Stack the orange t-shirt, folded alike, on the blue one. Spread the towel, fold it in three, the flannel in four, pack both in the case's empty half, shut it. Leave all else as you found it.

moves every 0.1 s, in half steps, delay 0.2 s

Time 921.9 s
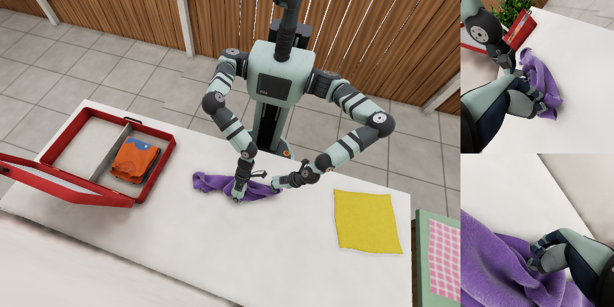C561 R518768345506599513460515410016t513527604i517554605m504557605r489551602e491680406 L558754350500600500599500489000t512471605i518459605m503460606r489462603e636673375

hold
R499502504502500501500
hold
R501502504503500499500
R500502506
R502502507
hold
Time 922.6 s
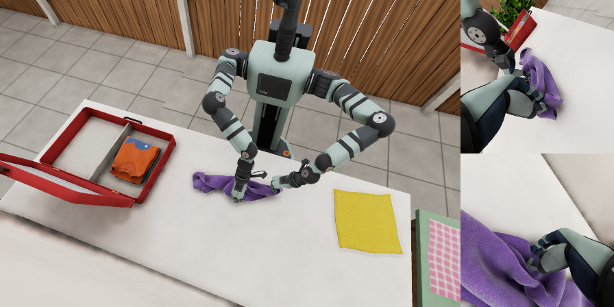C561 R519768345507599515460516410016t513527604i517554605m504557605r489551602e491680406 L559754350500600500599500489000t512471605i518459605m503460606r489462603e636673375

R501502504
hold
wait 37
R501500504t500498500i500501500m500501500
Rt499494501i500504500m500503501r500505501
R503498505t500490501i500508500m500506501r500511501
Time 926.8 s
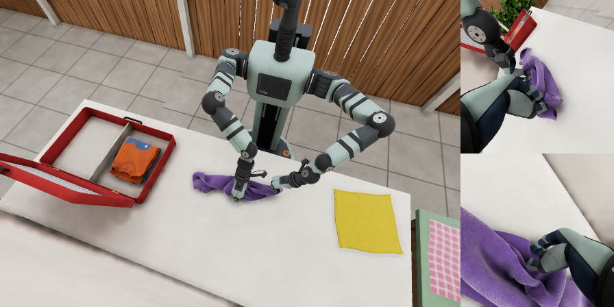C561 R519768346507599515460517410016t513527604i517554605m504557605r489551602e491680406 L559754350500600500599500489000t512471605i518459605m503460606r489462603e636673375

R502498507497500501500t500489500i500509500m500507500r500513500e496502501
Rt500492500i500508500m500506500
R500500506497500501500
R501498504497500501500i500502500
R503498505
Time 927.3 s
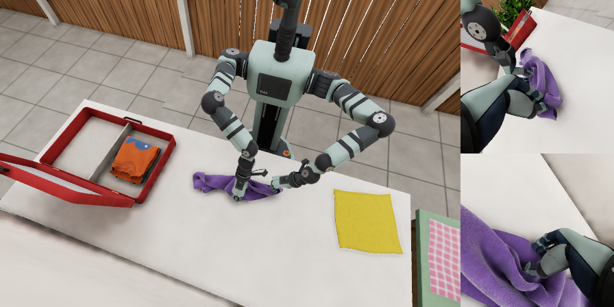C561 R519767347506599514460515410035t513516604i517563605m504564605r489564602e490680407 L559754350500600500599500489000t512471605i518459605m503460606r489462603e636673375

R501500504498500499500
Rm500499500
R499500502
hold
hold
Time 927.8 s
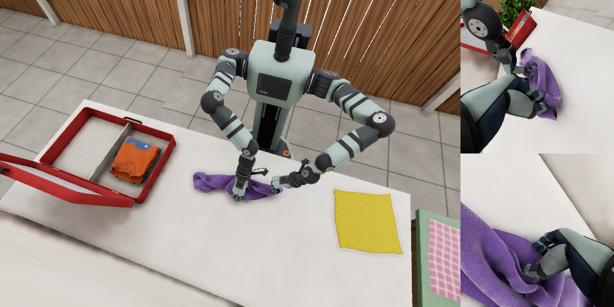C561 R520767348506599513460514409037t513515604i517565605m504564605r489565602e490679407 L559754350500600500599500489000t512471605i518459605m503460606r489462603e636673375

R499506504492500504500
R499510504485500508500
R501514504482500509500
R501512504483500507500
R501510504m500501500
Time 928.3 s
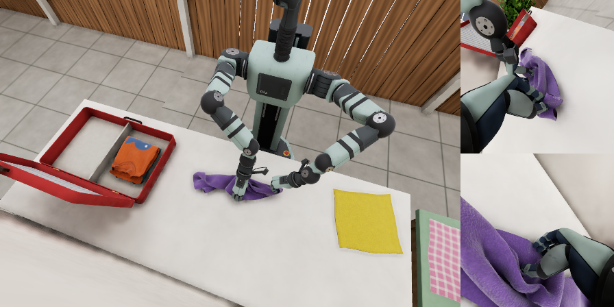C561 R519768347502600505460505409037t513514604i517564605m504563605r489565602e491680407 L559754350500600500599500489000t512471605i518459605m503460606r489462603e636673375

Ri500500501
R499508502500500500500m500502501
Ri501500500
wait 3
R501508504494500504500
R500510506487500506500t500501500
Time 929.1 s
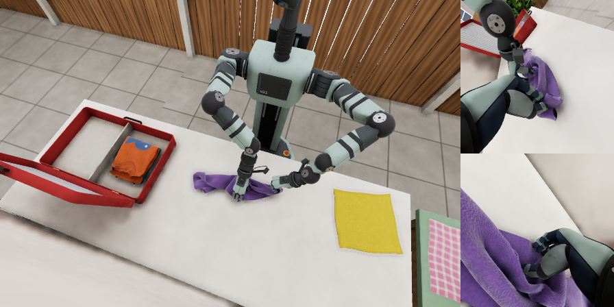C561 R520769347500600500459500409037t512514604i518564605m504563605r489565602e491680406 L559754350500600500599500489000t512471605i518459605m503460606r489462603e636673375

Rm499502501
R499510504496500501500
Ri499500500
Rt501500500
hold
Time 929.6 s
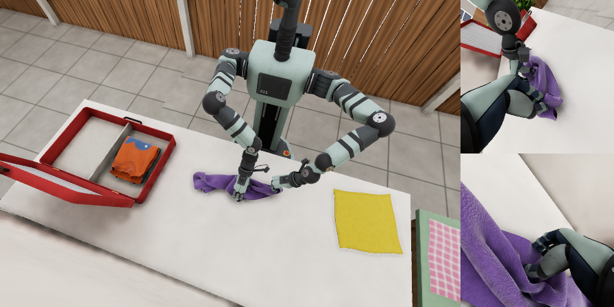C561 R520768348498600493460493409037t512515604i518564605m503565606r489565602e492680406 L559754351500600500599500489000t512471605i518459605m503460606r489462603e636673375

Rt501501500m501499499r500499500
R497512501t501504500i500496500m501494499r500496500
R496512499r500495500
R496512499i500495500r500495500
R495512496i500496500m500495500r500495500
R495512496i500496500r500495500
R495512496t501500500i500496500m500496500r500495500
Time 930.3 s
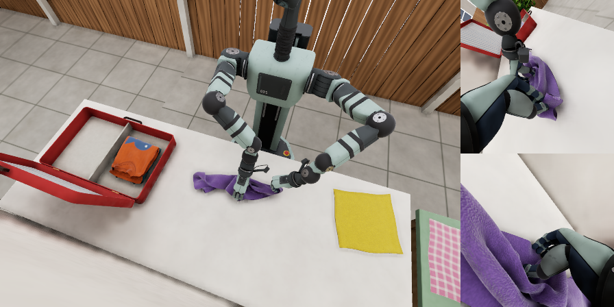C561 R520769347498600494460493409032t512514604i517560605m504559605r489560602e492680406 L559754351500600500599500489000t512471605i518459605m503460606r489462603e636673375

R495512496i500496500m500495500r500495500
R495512496i500496500r500495500
R495512496i500496500m500496500r500495500
R494512498t501502500i500496500m500495500r500495500
R494512498i500496500m500495500r500495500
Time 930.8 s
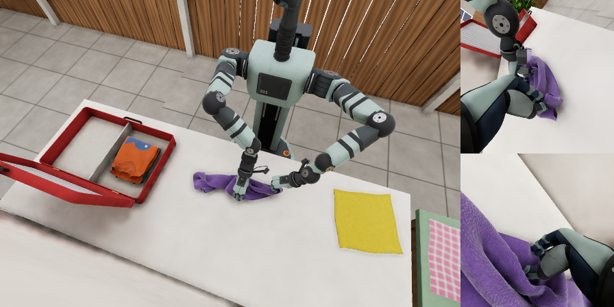C561 R519768346498600494460493409030t512511604i517553605m504553605r489552602e492680406 L559754351500600500599500489000t512471605i518459605m503460606r489462603e636673375

R495512496i500495500m500495500r500495500
R495512496i500495500m500495500r500495500
R495512496i500495500m500495500r500495500
Ri500495500m500495500r500495500
Ri500495500m500495500r500494500
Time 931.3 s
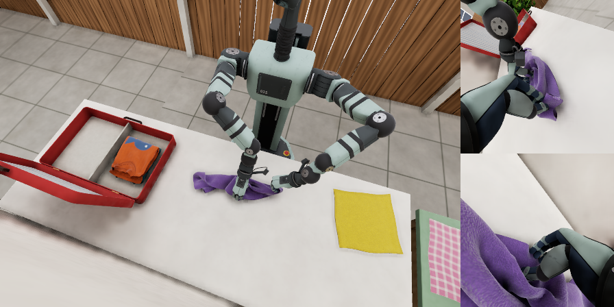C561 R519768345498600494460493409025t512508604i517547605m504546605r489545602e492680406 L559754351500600500599500489000t512471605i518459605m503460606r489462603e636673375

Ri500495499m500495500
Ri500495499m500495500
Rt501515499i500495498m500498499
Rt502526496i499491496m500496497
Rt503535491i498486493m501494496
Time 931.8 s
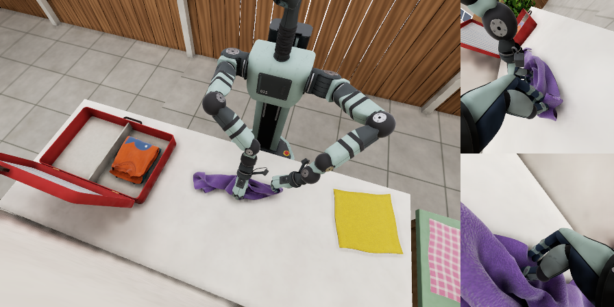C561 R518768344498600494460493409018t512509604i517540605m504539605r489539602e492680406 L559754351500600500599500489000t512471605i518459605m503460606r489462603e636673375

Rt503529491i499487493m501493496
Rt503526491i499486493m501492497
Rt503527491
Rt503528490
Rt504529489
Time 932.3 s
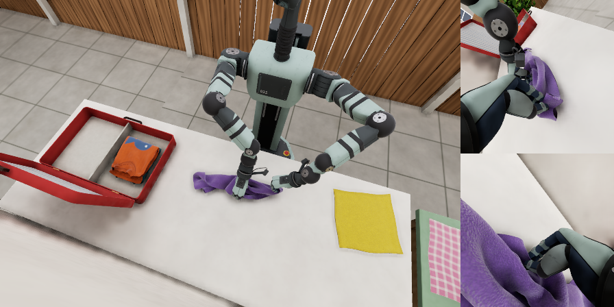C561 R518769344498600493460493409002t512521604i517536603m503537604r489539602e492681406 L559754351500600500599500489000t512471605i518459605m503460606r489462603e636673375

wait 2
R494500498502498501500
R491488490502494501500
R484470484500490500500
R480454485500484500500t503529489m502493496
R475446492501480498500i498486492
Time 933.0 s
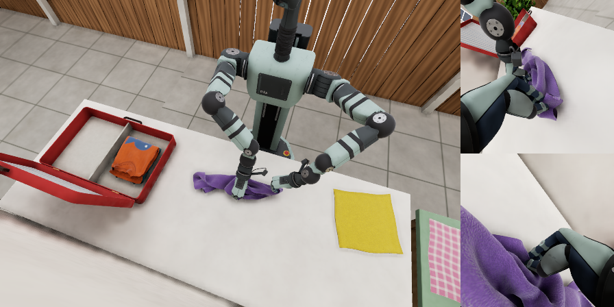C561 R517766342498600494463494407002t512522604i517537603m503537605r489539602e490678407 L559754350500600500599500489000t512471605i518459605m503460606r489462603e636673375

R472448497503478499500
R469454504503478499500t503529489e451470528
R468462508502478501500
R472470509500482500500
R477478507501486498500
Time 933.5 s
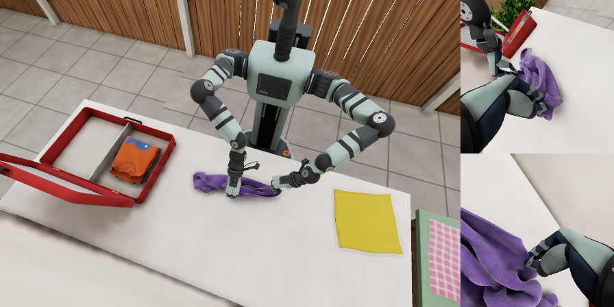C561 R510754341499600496481496402002t513523604i518537604m503537605r489539602e479669414 L558754350500600500599500489000t512471605i518459605m503460606r489462603e636673375

R485488506501490498500
R491494503
hold
Lr501501499
hold
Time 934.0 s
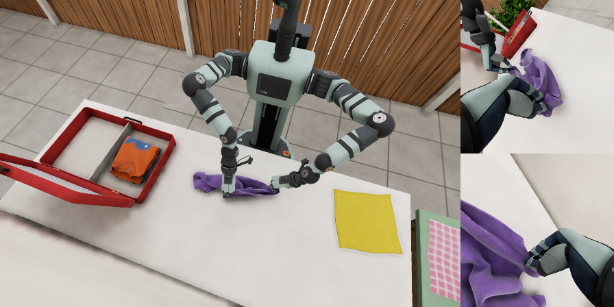C561 R507750342500600496489496401002t513523604i518538604m503537605r489539602e474667417 L558754350500600500599500488000t512471605i518459605m503459606r489461603e636673375

hold
R497492509 L503488503
R497474520499502502500 L503470505501500503500
R497454535497504501500 L501448509501500504500
R498440544497504501500 L500434513500500506500
R500434551496504501500 L499424515500500506500
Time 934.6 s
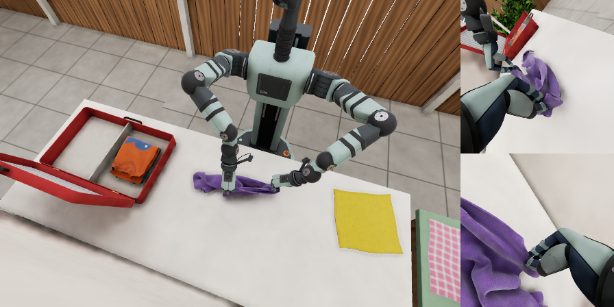C561 R507745346500600496488496401002t513523604i518538604m503537605r489539602e473663420 L558748351498600500599502488000t512471605i518459605m503459606r489460603e638670377

R499434552496506501500 L501424515502500507500
R500436551495508503500e489458539 L502428518502500507500
R500436551495508503500 L504430520501498509500
R501438553493510502500 L503432522501498509500
R502436558491512501500 L504432525501500509500
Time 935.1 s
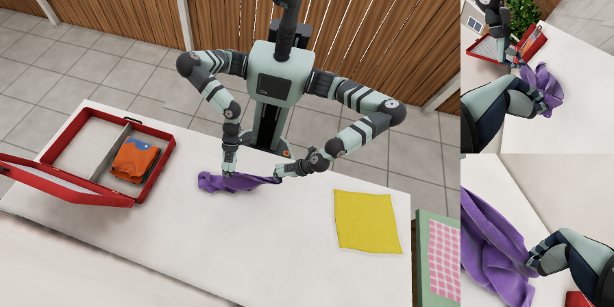C561 R507728358499600491483491402002t513523604i518538604m503537605r489539602e470651430 L558729355491600501599509488000t512471605i518459605m503459606r489460603e645664383

R502436558491510503500 L505432529501500509500e527494522
R505436554491510503500 L505432529501500509500
R506438553491508503500 L505434529501500509500
R507438553491506503500 L506434527501500509500
R508442551492504504500 L506438527501500509500
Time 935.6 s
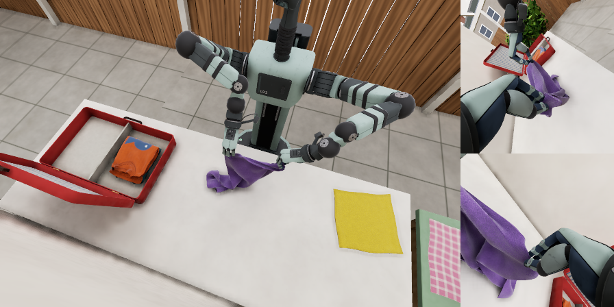C561 R508711371496598482475482405002t513523604i518538604m503537605r489539602e472639442 L558711361482598502598518488000t512471605i518459605m503459607r490461602e652662389

R508446545492504504500 L504444527501500509500
R507456536493504502500 L503456522501500509500
R504468527495502503500 L503468516502500507500
R502482518 L503480509
Re496500505
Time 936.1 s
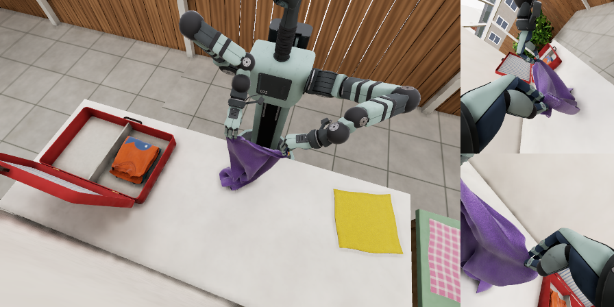C561 R510698381493597475472474407002t513523604i518538604m503538605r489539602e475631453 L559698367475597503596525488000t512471605i518459605m503459607r490461602e656661393

R499500504500500500500
hold
R499502502
hold
hold
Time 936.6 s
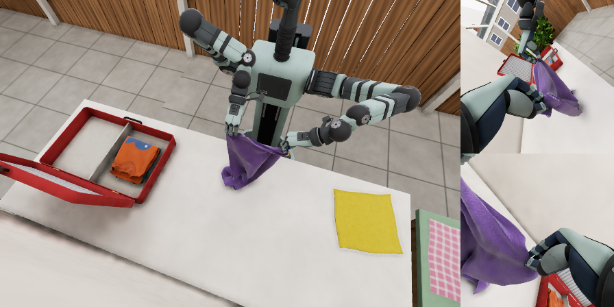C561 R511696382493597475472474408002t513523604i518538604m503538605r489539602e474631454 L559697367475597503596526488000t512471605i518459605m503459607r490461602e657661394

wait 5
B498500500
B491500500
B478501500
B463502500
B451502501
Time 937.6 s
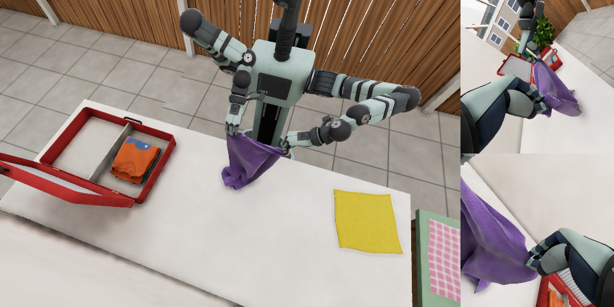C561 R511697385493597476472475407002t513523604i518538604m503538605r489539602e476631458 L560697370475597504596526488000t512471605i518459605m503459607r490461602e658661397

B442502501
B437502501
B436502500
B439502501
B444502501
